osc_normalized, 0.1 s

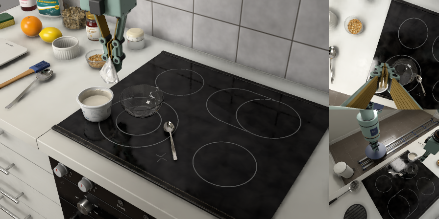R 909 45 1025, 0 0 -100, 17 -98 0, 0. Camera 201 -635 1606, 65 47 -60, 58 -81 -1

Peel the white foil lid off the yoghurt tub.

[0.056, 0.060, -0.028, 0.000, 0.000, 0.000, 1.00]
